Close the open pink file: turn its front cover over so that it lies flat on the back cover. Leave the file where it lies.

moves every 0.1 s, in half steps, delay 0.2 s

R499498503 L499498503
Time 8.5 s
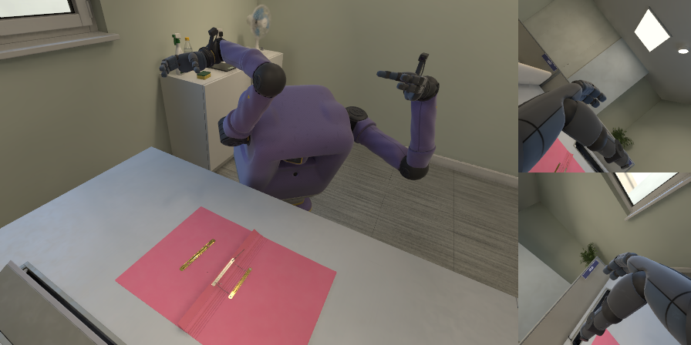C536 R445562462497519402400508505083t517489604i526592607m507592607e511560446 L584547419402484490488511599083t517511604i526408607m507408607e643631449

hold
R493494499501500504500
R484490493504500509500
R478484487506498515500e505504496
R471478482509498522500e508504499
R466472475511498528500e505506496
R460468464511498532500e506508493
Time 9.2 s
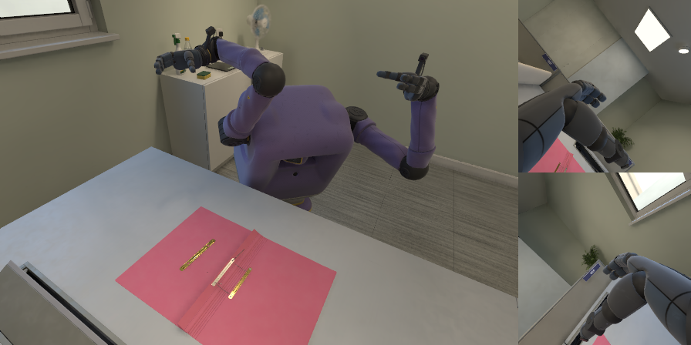C536 R440559459495523403400496504083t517489604i526592607m507592607e511560446 L584547419402484490488511599083t517511604i526408607m507408607e643631449

R456462455510496535500e505506496
R455458447507496538500e505504496
R455454436506496541500e506506493
R459454426504498542500e508508493
R465456419501498540500e509508494
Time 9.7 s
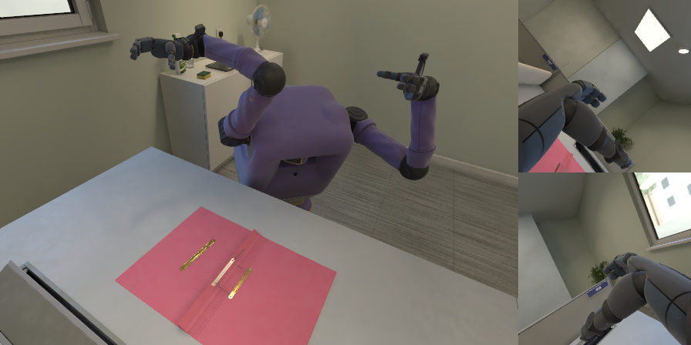C536 R428548445490530405407463499083t517489604i526592607m507592607e511560446 L584547419402484490488511599083t517511604i526408607m507408607e644631449

R472456414496496538500e509508494
R477460412492496533500e509508494
R485464409490498530500e509508494
R493468412489498526500e510508494
R499476416489500520500e509508494
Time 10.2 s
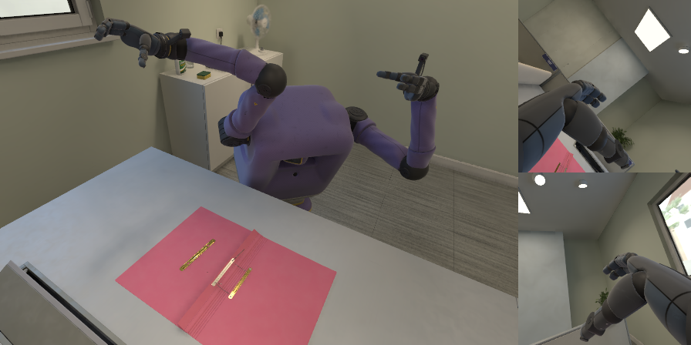C536 R421537420483522404425433498083t517489604i526592607m507592607e512561446 L584547419402484490488511599083t517511604i526408607m507408607e644631449

R502482419488500513500e509508496
R505488427489500509500e509508496
R509494436490500506500e509508494
R510498444490500502500e507506495
R508500456492500501500e507506495
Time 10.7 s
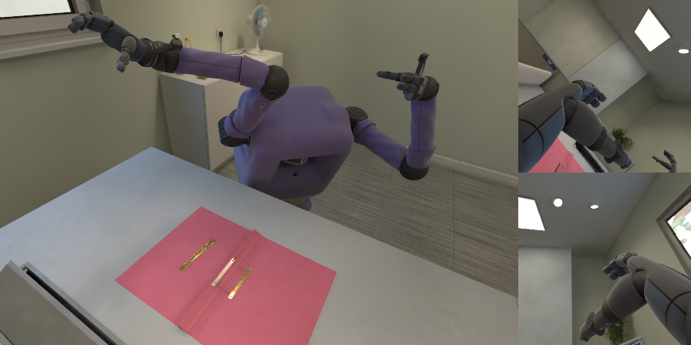C536 R422533399482511402434425504083t517489604i526592607m507592607e513562446 L584547419402484490488511599083t517511604i526408607m507408607e644632449

R508500467496500500500e505506496
R505500476497500499500e503504497
R504500488497500499500e502504495
hold
hold
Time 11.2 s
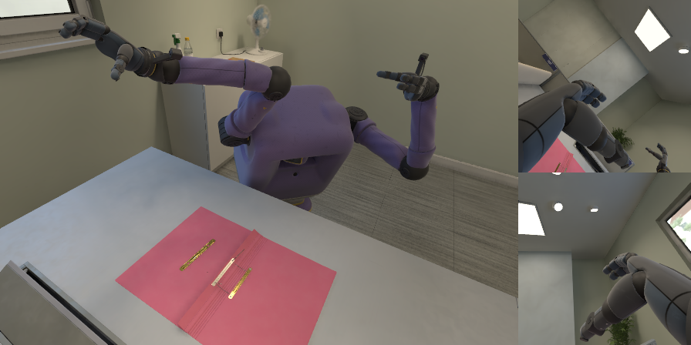C536 R424533389482505402434425508083t517489604i526592607m507592607e515562446 L584547419402484490488511599083t517511604i526408607m507408607e644631449

hold
hold
hold
R500494504
R498494505
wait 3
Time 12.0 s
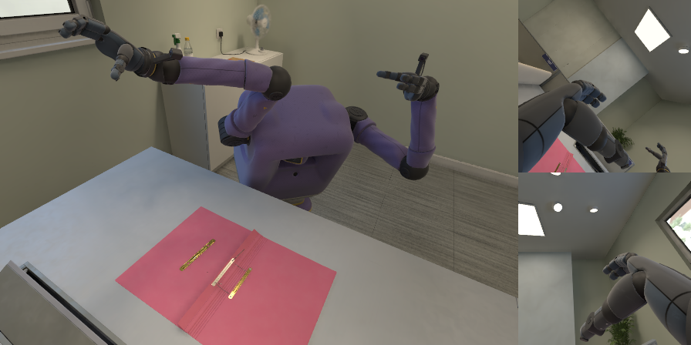C536 R424533389482505402434425508083t517489604i526592607m507592607e515562446 L584547419402484490488511599083t517511604i526408607m507408607e644631449

R505504496502496499500t500504501i500495500m500495500 L487506484504502494500t500491501i500509500m500509500
R512514487504492500500e504514483 L472516464508502488500t500489501i500512500m500512500
R517522478506490500500i500495500m500495500e506524472 L458528444512502482500t500487501i500512500m500512500
R521528472508486499500t500506501m500499500e504526468 L446540431517504478500t500488500i500511500m500511500
R524530469511484500500t500513502i500494501m500497501e504532462 L436550427519506473500t500488500i500512500m500512500e478482487
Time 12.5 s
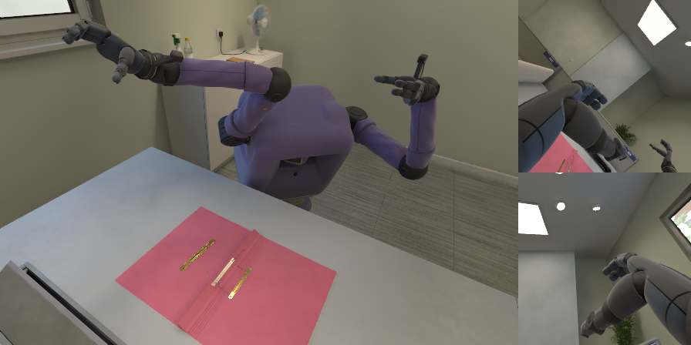C536 R426536386486507401434425504080t517493605i526588607m507588607e515563445 L580550413401490490489508599069t517502606i526417607m507417607e642631448

R524534469511484500500t500501500i500499500m500499500e504540455 L431562424518506469500t500487500i500512500m500512500e485472491
R527536465510482498500e503544454 L432570428519506467500t500488500i500512500m500512500e486470493
R527534465512482497500e501546454 L434576432519506467500t500490500i500511500m500511500e486464493
R525532466513484499500e497548456 L437582439518506465500t500498499i500503499m500502499e485460495
R527534465511484500500e497550456 L444590443517506463500t501487497i500510497m500506498e470470489
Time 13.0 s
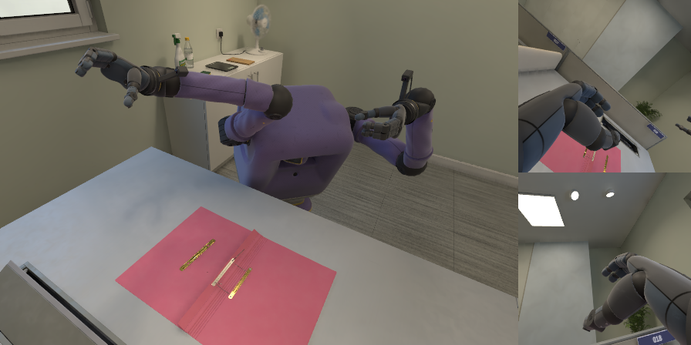C536 R433546377501517402434426486073t517497606i526585607m507585607e516572435 L562569393402520497495492600034t517484606i526435607m507435607e637624445

R527534465511482500500e494552457 L449594447515508462500t500498500i500503500m500503500e455482484
R526534464511482500500e491558456 L453602452516508459500t500500501i500501501m500500501
R527532465510482498500e490558459 L461606457518506458500t501491498i500508498m500503500
R527534465510484498500e490556465 L470608463517506456500t500501500i500501500m500499500
R527534465511482500500e487558467 L480612467516508455500i500499500m500499500e440486490
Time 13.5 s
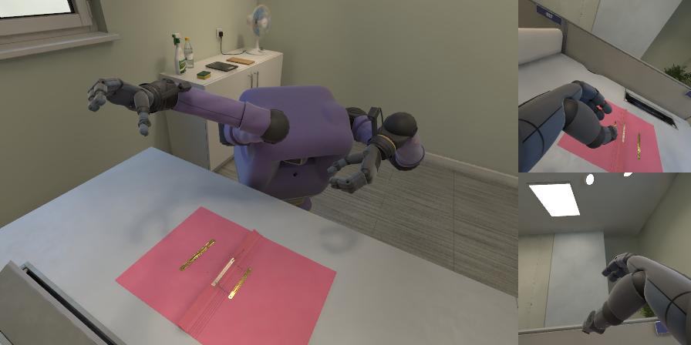C536 R441556366517528405437429468075t517495605i526586607m507586607e514585423 L548597377416554509496477597022t517478605i526441606m507441606e628616441

R529534465511482500500e483560468 L495612472515508453500i500497501m500497501e447472496
R528532467511484500500e482558473 L511604478515508453500e450464499
R529534465511484500500e481560473 L527598481515506453500e444468501
R530534462511482500500e477560475 L545586482513504452500e440476501
R527532465510482498500e475556480 L557568486511502452500e438492501
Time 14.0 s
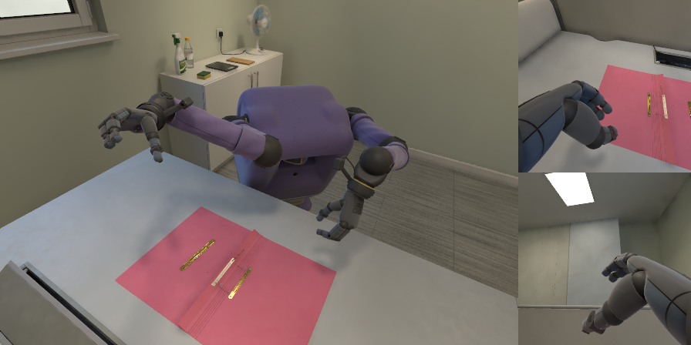C536 R450568355533539414444434449075t517495605i526586607m507586607e509603413 L549631368452583527488463592022t517478605i526441607m507441607e610608439

R527530470510484498500e478550483 L563550492511502457500e438502501
R523528471508486499500e482542488 L561534497509500464500e444506501
R520520479506490500500e484532492 L552516501507500474500
R514512488504492500500e487524494 L539506506505500481500
R509504494 L522500506502500488500
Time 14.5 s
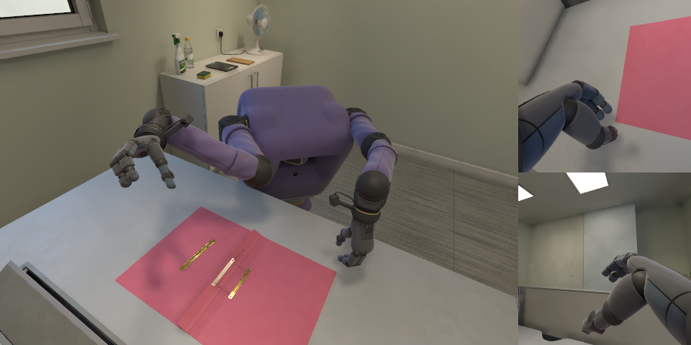C536 R457576346545546423452440436075t517495605i526586607m507586607e504614409 L566643365484592536475461589022t517479605i526441607m507441607e597607440

hold
hold
hold
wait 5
Re497510497
Re480532493
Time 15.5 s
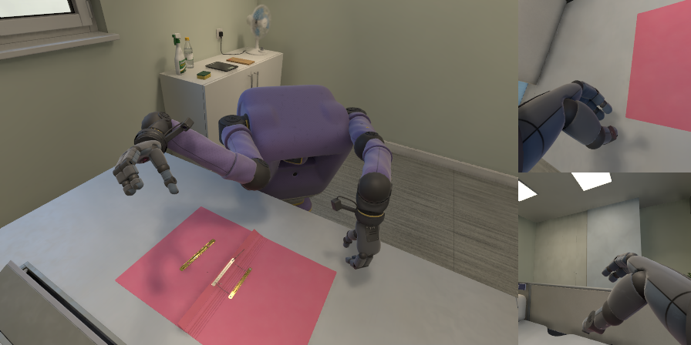C536 R458577345546546424453440435075t517495605i526586607m507586607e503616409 L568644365489592537473461588022t517479605i526441607m507441607e594607440

Re459554489
Re449560491
Re446558494
R503496501500500500500e443556497
R501496502e437550499
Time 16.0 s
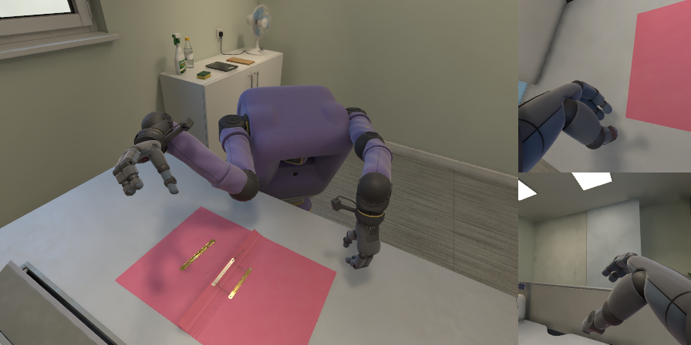C536 R458577345546547424453440435075t517495605i526586607m507586607e495625407 L568644365489592537473461588022t517479605i526441607m507441607e594607440

Re435544505
Re432542508
R501496504e429536511
Re427532517
Re426524519
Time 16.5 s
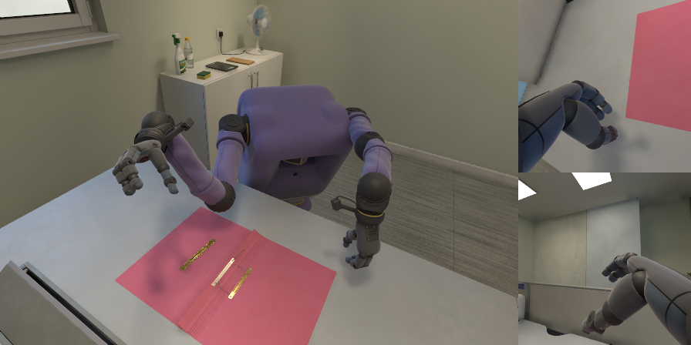C536 R458577345546547424453441435075t517495605i526586607m507586607e473639408 L568644365489592537473461588022t517479605i526441607m507441607e594607440

Re442516517
hold
hold
hold
hold
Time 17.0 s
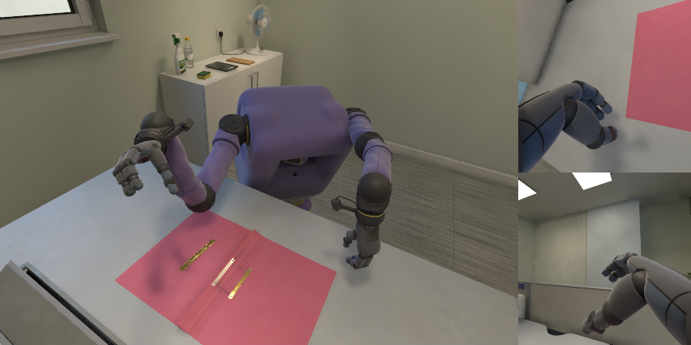C536 R458577345546547424453441435075t517495605i526586607m507586607e462642411 L568644365489592537473461588022t517479605i526441607m507441607e594607440

R503490503e494500502
R506480504496502501500e488496503
R507472508494504502500e484494502
R512466508493504503500e478490505
R516462507491504504500e473486507
R518458508491506504500e467482509
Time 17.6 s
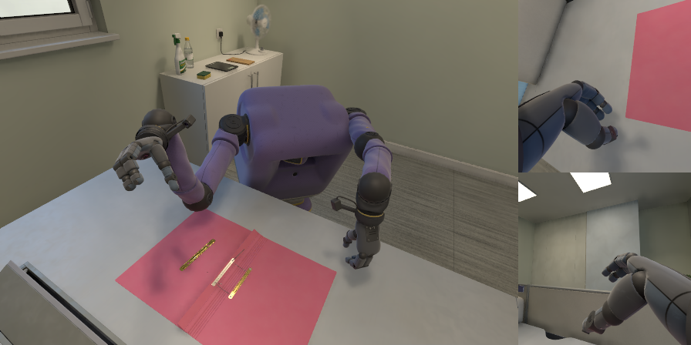C536 R459574345545545423453439437075t517495605i526586607m507586607e459641412 L568644365489592537473461588022t517479605i526441607m507441607e594607440

R522458506491506504500e463480511
R526462505489504504500e460478512
R525470503489502504500e455478516
R523478499491502504500e453476521 L503498507
R523486497493504503500e451474524
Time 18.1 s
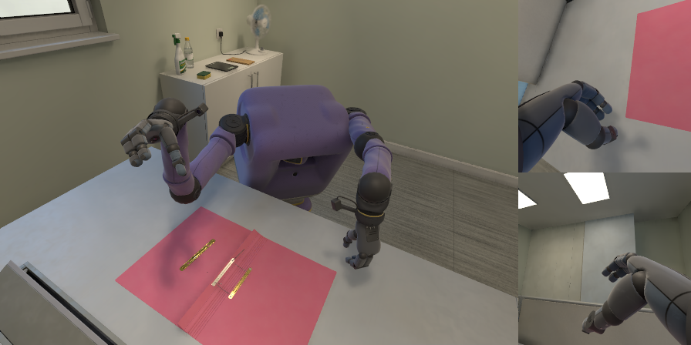C536 R464564346539540417452432445075t517495605i526586607m507586607e449635414 L568644365489592537473461588022t517479605i526441607m507441607e594607440

R519498494e452474526
R513510488499502503500e452478530
R504520488e453480534
R495530487502500499500e456482535
R488540486503502497500e459484536
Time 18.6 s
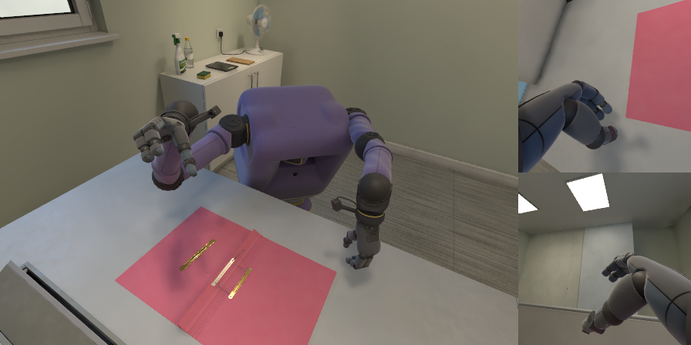C536 R469563343536537414453428449075t517495605i526586607m507586607e435628421 L569644365489592537473461588022t517479605i526441607m507441607e594607440

R481546486505502496500e459484538
R476546488507502495500e465486536
R470548490508502493500e470488534
R469546493508502493500e474492532
R468542496508502493500e479494528
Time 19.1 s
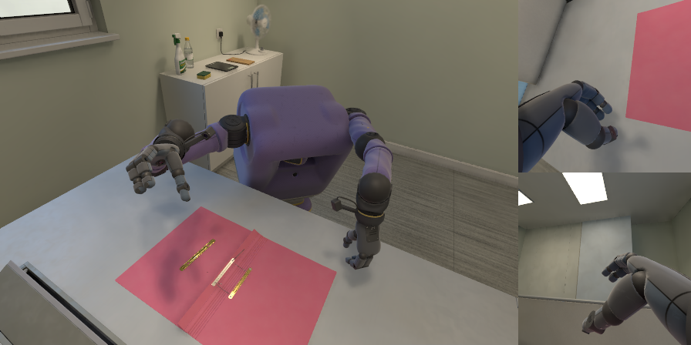C536 R465575339535539415450431447075t517495605i526586607m507586607e423623432 L568644365489592537473461588022t517479605i526441607m507441607e595607440

R471538497508504493500e485494521
R476532499507504495500e488498518
R483522500503502497500e492500512
R490512502
R497502503502500499500
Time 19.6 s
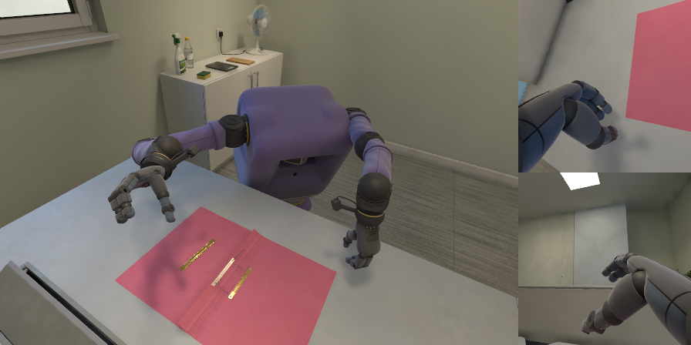C536 R456588337536543417444439444075t517495605i526586607m507586607e416621442 L568644365489592537473461588022t517479605i526441607m507441607e594607440

hold
hold
hold
L501532504500498500500
L502564499500496500500
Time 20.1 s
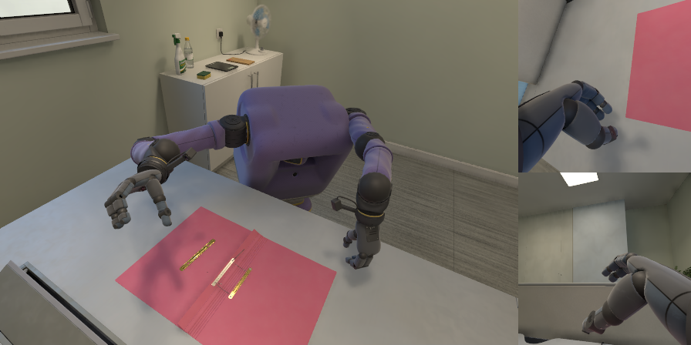C536 R455589337536544418443440443075t517495605i526586607m507586607e416621442 L568644365489592537473461588022t517479605i526441607m507441607e595607440

L502576499
L501570504498498501500
L500556506
L502540506
L500518506
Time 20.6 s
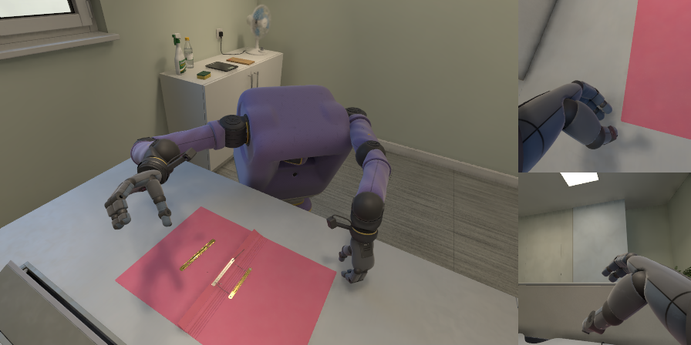C536 R455589336536544418443440443075t517495605i526586607m507586607e416621442 L568659363488592537471462588022t517479605i526441607m507441607e598615438

L501508508
R501498502
hold
L499506509i500498501
R500502504 L492504512m500497502
R500506504498498501500 L484502515m500496502
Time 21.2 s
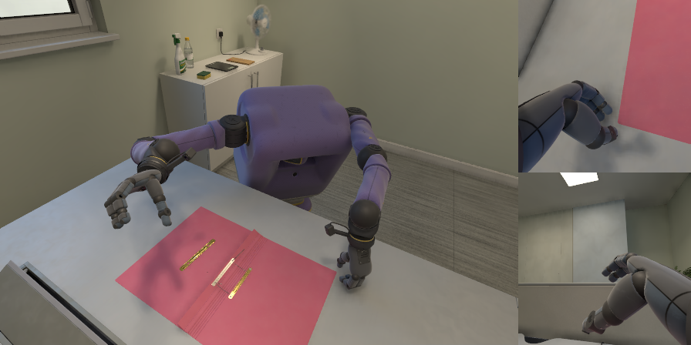C536 R454589337536544418443440443075t517495605i526586607m507586607e416621442 L569664363488593535471463588020t517479605i526443606m507443606e599618438

R498508505498496501500 L479500517
R498510505498496501500 L481500518m500495502
R498510505498496501500 L489498515
R498510505 L497496510
R498508505497498499500 L499492507m500496501
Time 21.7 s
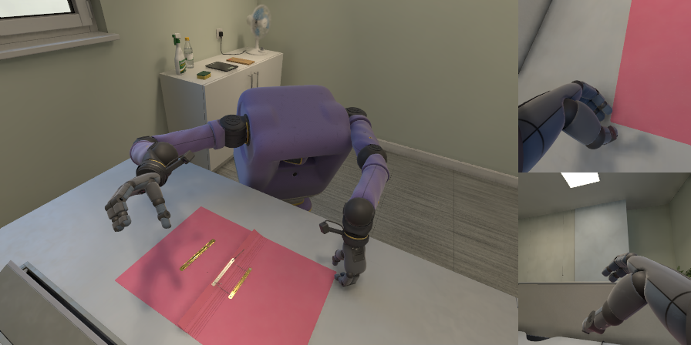C536 R454592337538543418445439443075t517495605i526586607m507586607e414622444 L565664365489593536471463588021t517479605i526442606m507442606e599618438

R498508505497496499500 L499488507m500496501
R498510505500496500500 L499482507m500498501
R499510507500496500500 L500478506m500501500
R498510505498496501500 L500474506
R498508505 L499468507501500502500i500502499
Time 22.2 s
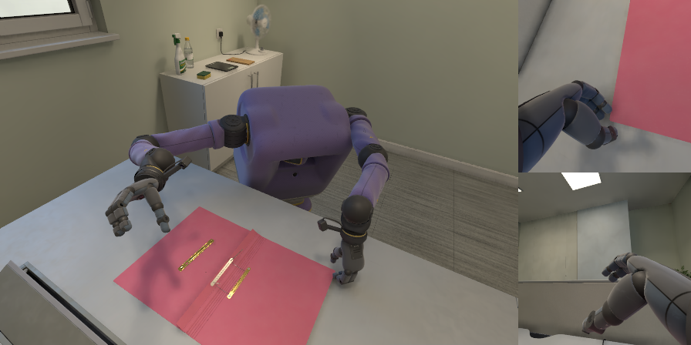C536 R453596338541542419447439442075t517495605i526586607m507586607e412622448 L564661366488592536471462588024t517479605i526439607m507439607e599616438

R498508505498498501500 L497458510498500505500e501478502
R498510505498496501500 L496452512496500510500e522474500
R499510507 L497446514495500515500
R498510505500496500500 L494444513495500519500
R500508504 L491440515494500522500
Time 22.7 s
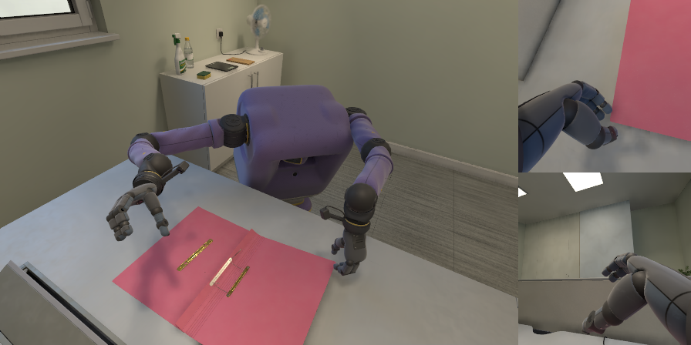C536 R452599339543541419449438441075t517495605i526586607m507586607e411622450 L563652366484592535473462588023t517479605i526441607m507441607e601611439

R498510505497498499500 L488438518492500523500
R498510505497496499500 L485440521492500523500
R498510505 L481442523493500525500
R498510505498496501500 L475442523493500525500
R498510505 L471442525493500525500
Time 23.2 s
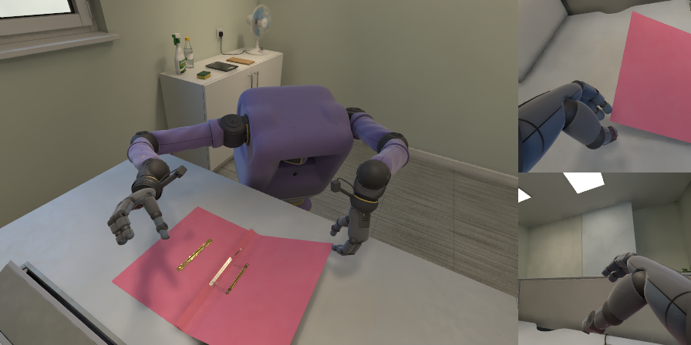C536 R451603339546540421450437440075t517495605i526586607m507586607e410622453 L559637370466590529480463591022t517479605i526441607m507441607e614606440

R498510505498498501500 L468446528493500525500e519490503
R498508505498496501500 L466448529494500522500
R500502504 L464452529494500522500
L459456532494500522500
L457460532493500520500
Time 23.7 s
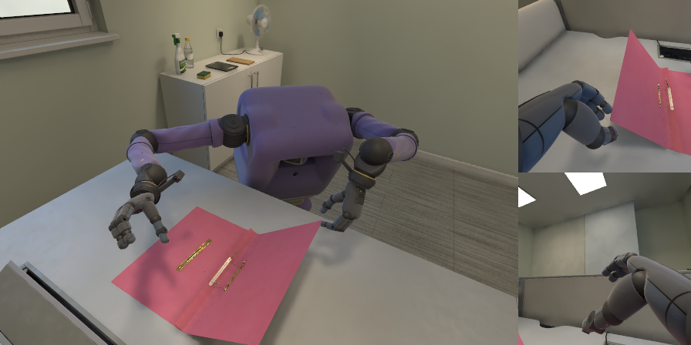C536 R450606340548539421453436439075t517495605i526586607m507586607e409622455 L549623376447582523488466593022t517479605i526441607m507441607e621604442

L455462533493500520500
L451466535496500521500
L450472535495500519500
L449476538494500517500
L447478539495500519500e493502499
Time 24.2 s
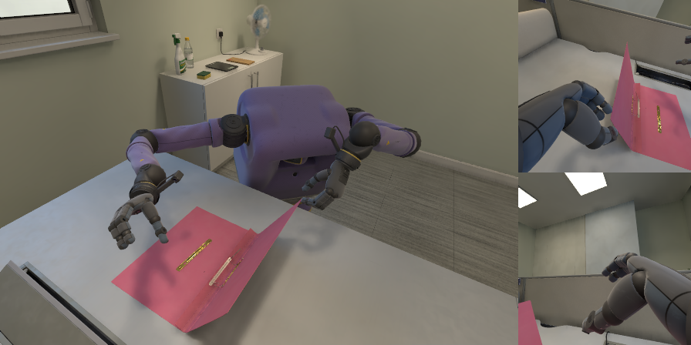C536 R450607340548539422453436439075t517495605i526586607m507586607e409622455 L535612385431570518495471596022t517479605i526441607m507441607e622604442

L446484537495500519500
L444488538494500517500
L444496538494500517500
L445500540495500519500
L446504537494500517500
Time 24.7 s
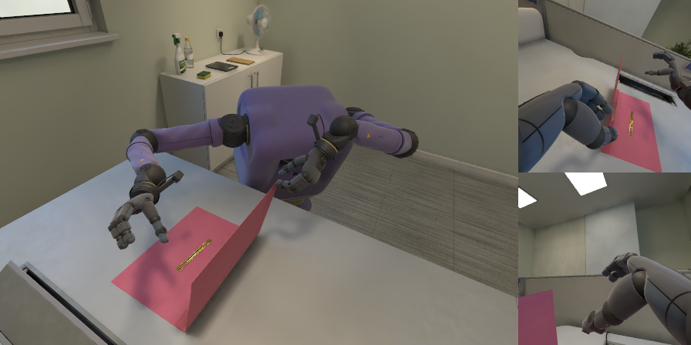C536 R450607340548539422453436439075t517495605i526586607m507586607e409621455 L520608393421559514499476597022t517479605i526441607m507441607e620604441

L449508534496500517500e478514494
L451512533495500515500e481502497
R500498504 L460510529496498512500t500501501i500498500m500499500e485492500
R487502512 L480504519497500508500e496492501
R473508519 L506498509499500503500t500506500i500494500m500494500e508488503
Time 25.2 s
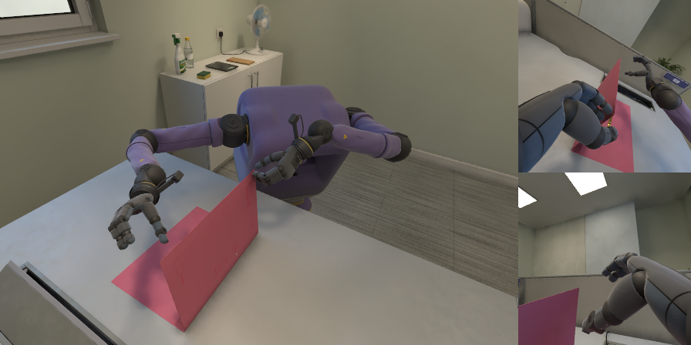C536 R450607340548539422453436439075t517495605i526586607m507586607e409622455 L505610402412546512503481598022t517479605i526441607m507441607e615607440

R465514525503502501500 L527496502t500506500i500494500m500494500e526494505
R461520531503502503500 L538492502i500496500m500496500e535500505
R456526535505502507500 L554490500t500512500i500488500m500488500e546506507
R453532538506502510500 L565486502t500505500i500496500m500496500e556506512
R456536541509502511500 L572486501t500514500i500486500m500486500e562506516
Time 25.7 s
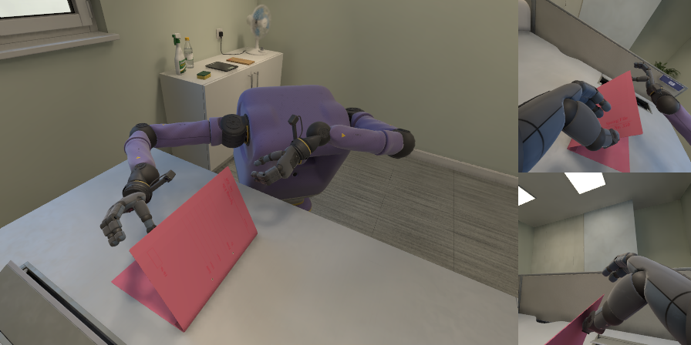C536 R443611345547541422453437439075t517495605i526586607m507586607e406619463 L506610404411544511503482598034t517485606i526435607m507435607e619604441

R460540540512504513500 L572486501t500505500i500497500m500497500e561506518
R466546538513504516500 L569488500t500514500i500486500m500486500e558508520
R468550539514504518500 L563488501t500515498i500485499m500485499e551508520
R472552537515506520500 L548490502e536506515
R477558535515506520500 L533492502
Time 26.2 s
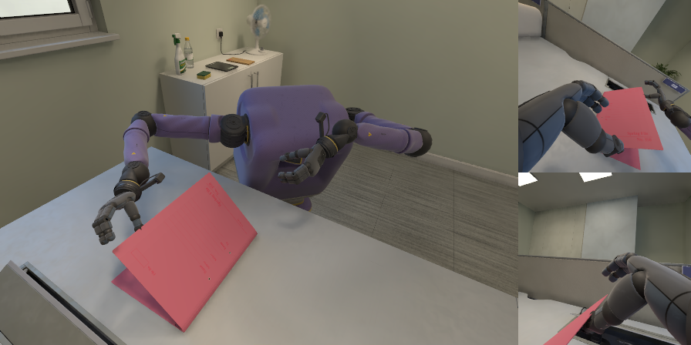C536 R431623355539553425458437434075t517495605i526586607m507586607e404613476 L525607404411544511503482598061t516499606i526422607m507422607e635605446

R480562532514506518500 L516494502i500497500m500497500
R483562528513504516500 L505496502
R487560522510504513500
R492554516506504510500
R496546512505502507500
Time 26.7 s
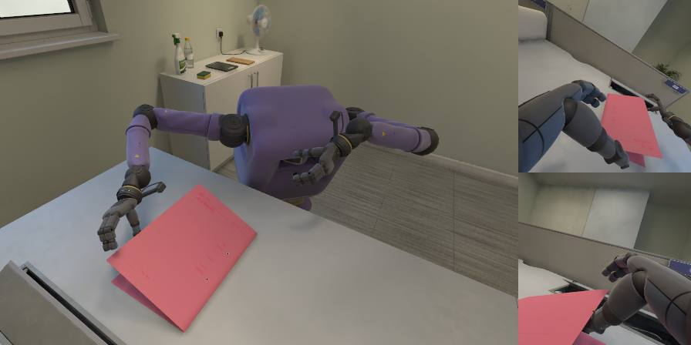C536 R423642364524569432466440427075t517495605i526586607m507586607e404612483 L533605404411544511503482598083t516511604i526408606m507408606e641605449

R497540510504500505500
R499532507501500504500 L501498504
R500524504 L501498504498500501500
R501512502
hold
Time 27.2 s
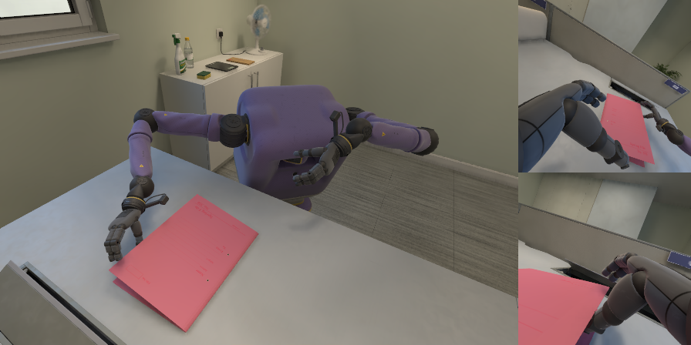C536 R422654366519572434468441426075t517495605i526586607m507586607e404615483 L533606404411544511503482598083t516511604i526408606m507408606e641605449

hold
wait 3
L502494506
hold
hold
hold
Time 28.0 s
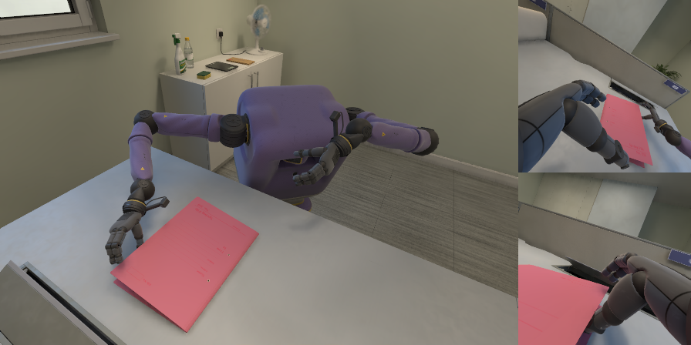C536 R422656366519572434468441426075t517495605i526586607m507586607e404616482 L533605404411543511503482598083t516511604i526408606m507408606e641605449

R492496507
R484496513t500499500i500501500m500501500
R477494518
R473492518t500496499i500504500m500504500
R473478518
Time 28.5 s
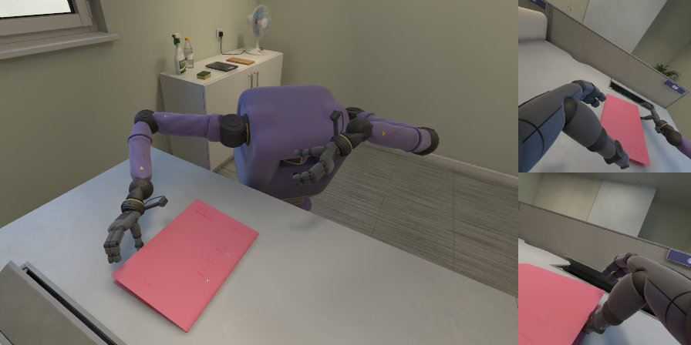C536 R419656368519572434468441426076t517495605i526586607m507586607e404616485 L533605404411543511503482598083t516511604i526408606m507408606e641605449

R474458517t500495499i500505500m500505500
R478438515
R486422512
R492418507
R496422506
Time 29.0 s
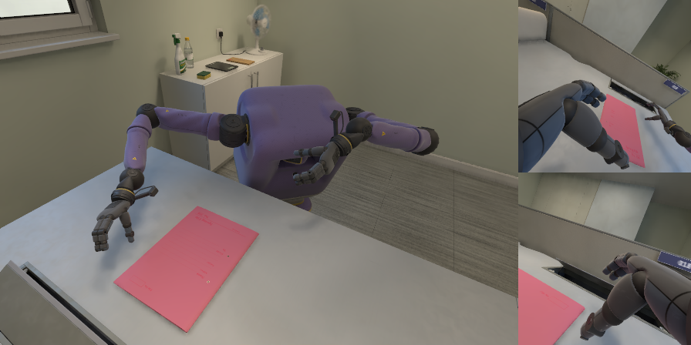C536 R412648371519572434468441426083t517489604i526591607m507591607e404611490 L533605404411543511503482598083t516511604i526408606m507408606e641605449

R497438503
R501456502
R501476502
hold
hold
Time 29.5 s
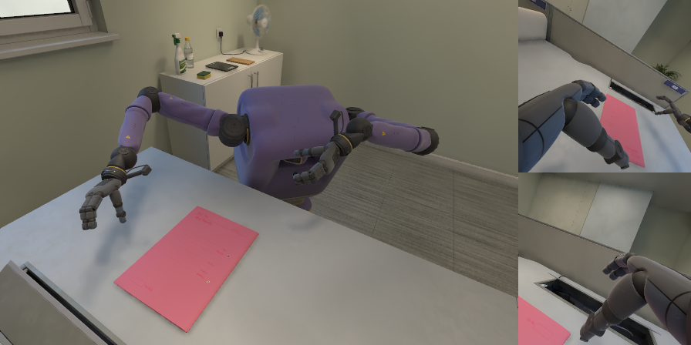C536 R411630372519573434468441426083t517489604i526592607m507592607e408596492 L533605404411543511503482598083t516511604i526408606m507408606e641605449

hold
hold
hold
hold
hold
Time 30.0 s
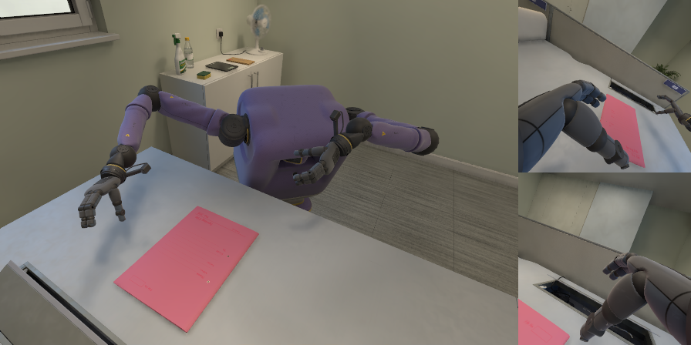C536 R411629372519572434468441426083t517489604i526592607m507592607e408597492 L533605404411543511503482598083t516511604i526408606m507408606e641605449

hold
hold
hold
hold
hold
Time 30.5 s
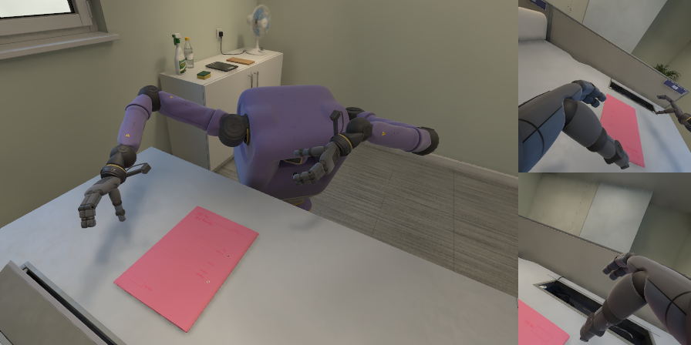C536 R411629372519572434468441426083t517489604i526592607m507592607e408597492 L533605404411543511503482598083t516511604i526408606m507408606e641605449

done
